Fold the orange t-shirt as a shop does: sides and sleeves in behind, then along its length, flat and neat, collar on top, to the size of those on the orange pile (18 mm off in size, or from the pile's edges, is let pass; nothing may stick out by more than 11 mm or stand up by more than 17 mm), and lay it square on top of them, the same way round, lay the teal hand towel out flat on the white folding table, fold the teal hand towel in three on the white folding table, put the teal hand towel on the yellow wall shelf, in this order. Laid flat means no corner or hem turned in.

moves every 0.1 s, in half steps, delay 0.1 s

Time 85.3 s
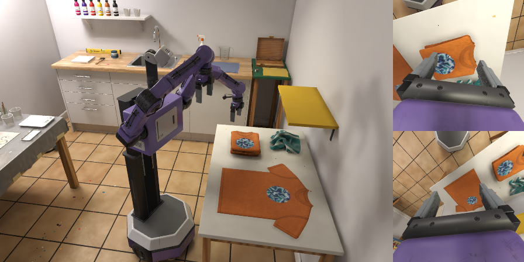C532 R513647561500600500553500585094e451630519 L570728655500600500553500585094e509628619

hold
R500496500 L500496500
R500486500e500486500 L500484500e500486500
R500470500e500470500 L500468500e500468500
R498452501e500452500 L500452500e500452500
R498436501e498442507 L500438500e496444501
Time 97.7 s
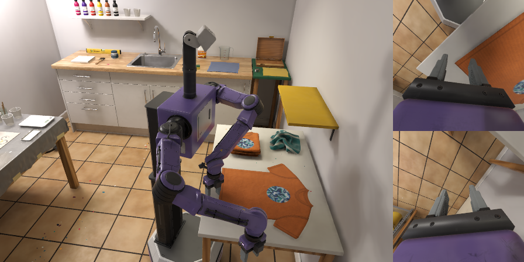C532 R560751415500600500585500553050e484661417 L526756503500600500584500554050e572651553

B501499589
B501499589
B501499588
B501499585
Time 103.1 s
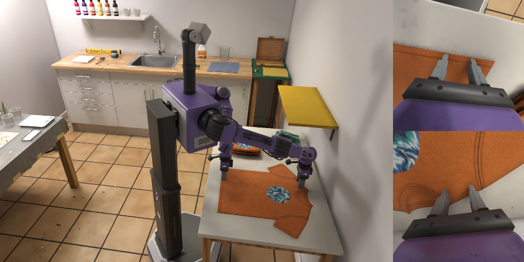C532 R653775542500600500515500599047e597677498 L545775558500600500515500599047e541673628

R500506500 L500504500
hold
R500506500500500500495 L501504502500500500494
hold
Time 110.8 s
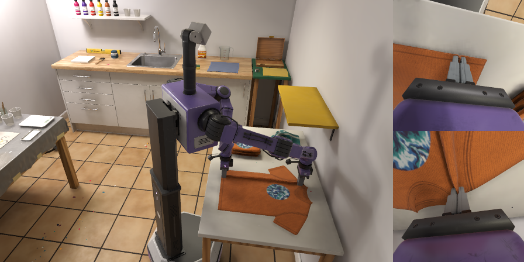C532 R653774542500600500515500599006e597676497 L545773559500600500515500599006e542672628

R497444478500506500500 L500446500500506500500e504466511
R495438472500508500500 L500440500500508500500e502464514
R494434468500508500500 L500436500501508502500e501464516
R494434468500508500495 L501436502501510502500
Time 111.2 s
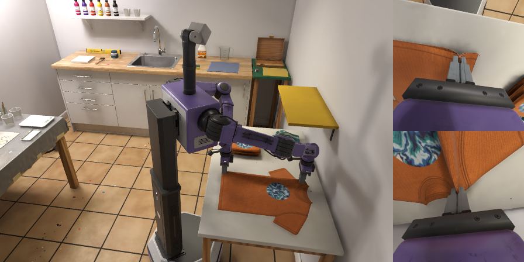C532 R652765538500600500518500598005e597671491 L545765558500600500519500598006e542667630

R494438468501508502500 L501438502500510500500
R495446472501508502500 L501446502500508500500
R495454477501508502500 L501454502500506500500
R496466482498506501500 L501466502
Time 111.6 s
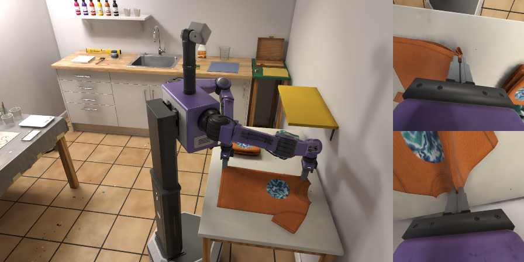C532 R651755533500600500523500597004e595665483 L545755559500600500523500597006e542660632

R498476488 L501476502500504500500
hold
R499494496
hold
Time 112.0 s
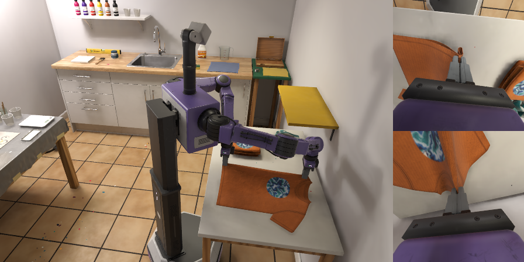C532 R651751531499600499525501597004e595662480 L545751559500600500525500597006e542657633

hold
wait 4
R499494498500502500500 L501496502500502500500e499504504
R498488494502506499500 L502490506500504500500e499502509
R494478487502508499500 L502480514500508500500
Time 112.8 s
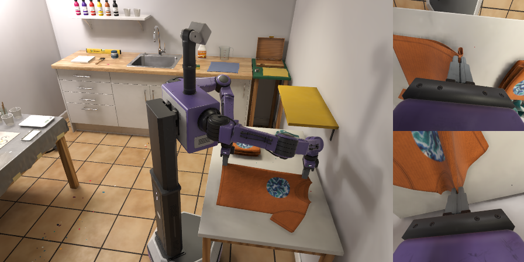C532 R651751531499600499525501597004e594662480 L545751559500600500526500597006e542657633

R490470482502512499500 L504470520500510500500
R487460473500516500500 L507460527502514499500
R483450468500520500500 L510450532502518499500
R481442462500522500500 L512442538502522499500e483468545
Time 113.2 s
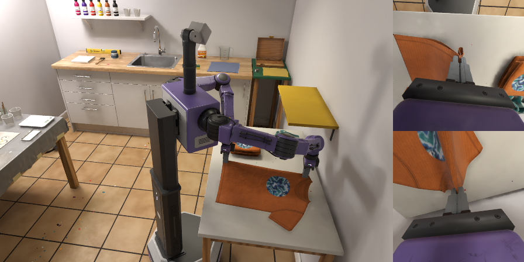C532 R650747528500600500530500595004e593660476 L546747562500600500531500595006e541654637

R478436459500524500500 L515436541500524500500
R476432457500526500500 L517432545500526500500
R476430457500526500500 L519432544501526502500
R473430456500528500500 L520432544501526502500e472470549
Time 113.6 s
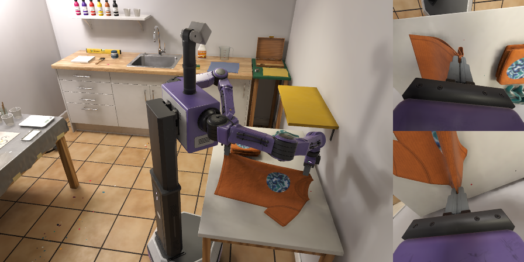C532 R647737522500600501542499591004e588656467 L548737568500600500542500591006e538649644

R471432457501528502500 L522432541500526500500e470472545
R469432457501528502500 L524432543500526500500e470474543
R467432458501526502500 L524430543502526499500e471474539
R466430460498526501500 L528430541502526499500
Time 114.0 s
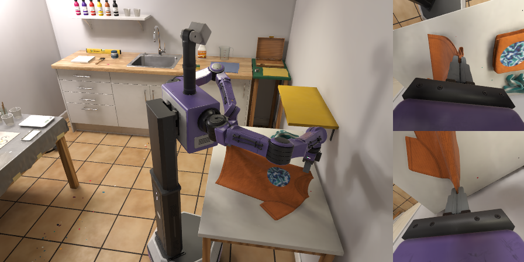C532 R642726515500600501556499583004e582654459 L552726575500600500555500583006e533644652

R466432460498526501500 L527432539501526502500
R465430463498528501500 L531432536500526500500
R463432464501528502500 L533432536500526500500
R461430464501528502500 L534432535500526500500e478482522
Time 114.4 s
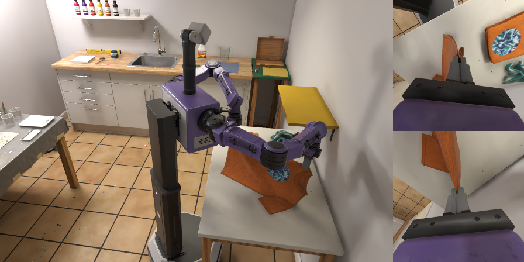C532 R637715509501600501567499574004e575654452 L556715581500600500567500574006e529640658

R461432464500526500500 L534430535500526500500e479486519
R460430467498526501500 L536432533501526502500e483486514
R459432469498526501500 L536432533502528499500e486486509
R457430472499526503500 L539430529502528499500e489484506
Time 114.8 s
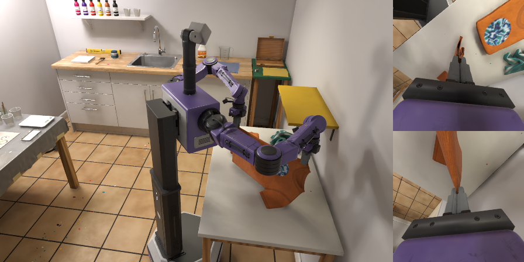C532 R631704503501600501578499563004e568656446 L562704587500600500577500564006e525637661

R455432472501528502500 L538432528500526500500
R453430473501528502500 L540432525500526500500
R454432475500526500500 L540432525500526500500
R455434477498526501500 L539434523500526500500
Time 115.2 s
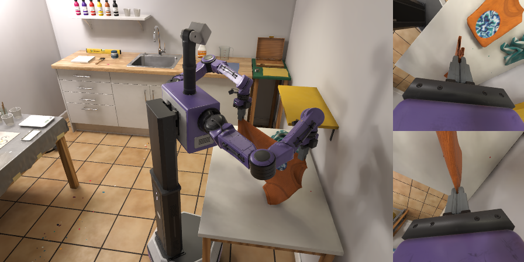C532 R624693498500600501586499551004e563658443 L568692591500600500586500551005e523634662

R458440480498524501500 L538440519500524500495e501488491
R463448484499520503500 L532448515500520500500e505492490
R470458486501516502500 L528458514500516500500
R478468490501512502500 L520468510502512499500
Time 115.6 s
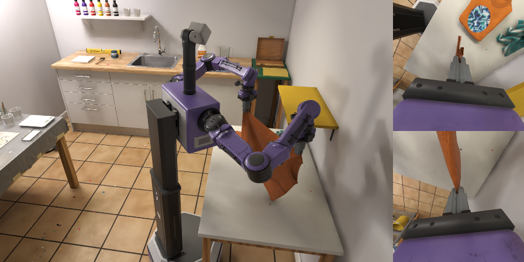C532 R617683495501600500592499538004e559659441 L574682595500600500592500539004e523632661

R485478492500508500500 L513478508502508499500
R491486497500506500500
L503494503500502500500
hold
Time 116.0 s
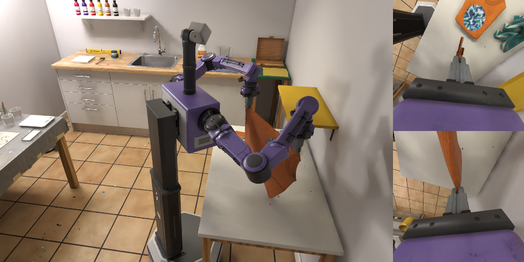C532 R614678493500600501594499533004e558659441 L577678596500600501594500534004e524631660

hold
L500500500
hold
hold
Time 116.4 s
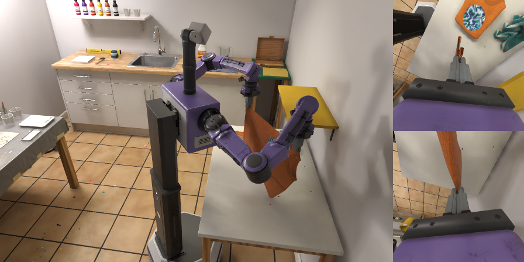C532 R613678493500600501595499533004e558659441 L577678596500600500594500533004e524631660

hold
hold
hold
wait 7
B501500500
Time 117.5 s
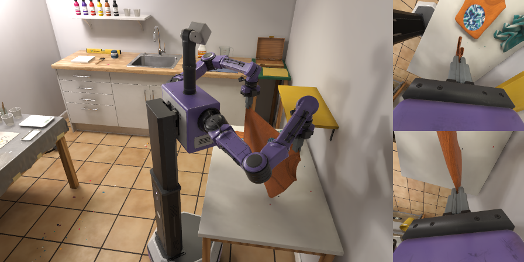C532 R613678493500600501594499533004e558659441 L577678596500600500594500533004e524631660

B510500500
B525500500
B538500500
B540500501
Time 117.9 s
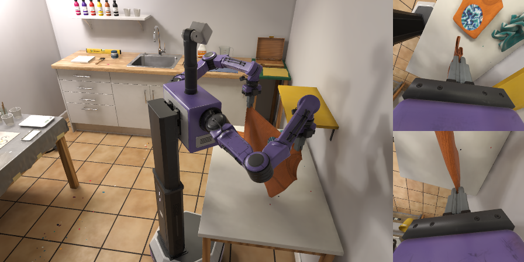C532 R617677495501600501595498533004e562659443 L581677598501600501594499533004e527631662

B531500501
hold
B503500497
B498500490
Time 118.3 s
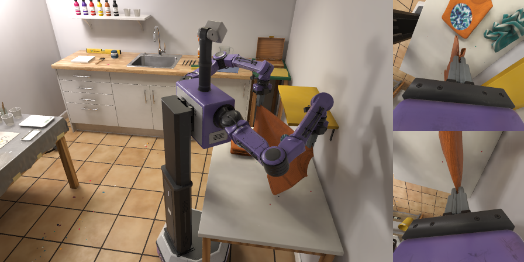C532 R632679503499600500594501533004e573659449 L595679605498600500594502534004e538631667

B499500482
B499500475
R513506502 B500500469
B501500463
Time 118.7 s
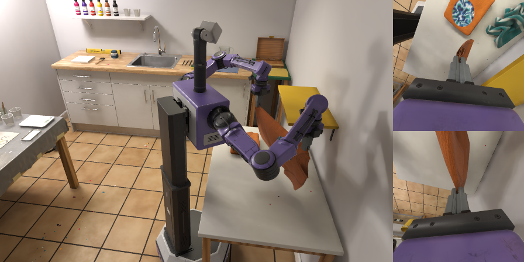C532 R624678494501600501596499528004e568659445 L593677598500600501596499528004e542631665

L499500498 B501500457
B500500451
B499500444
B500500439
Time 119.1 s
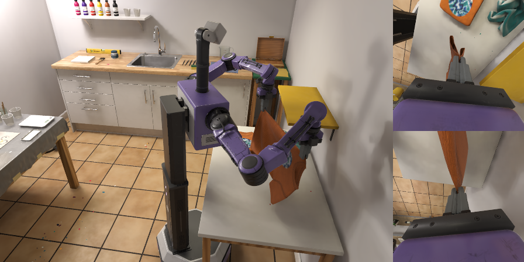C532 R615678478500600501599499515004e554659438 L598678586500600500599500516004e555631660

L504500501500502500500 B500500435
B500500431
R499500498 B500500426
R495498497 B500500422
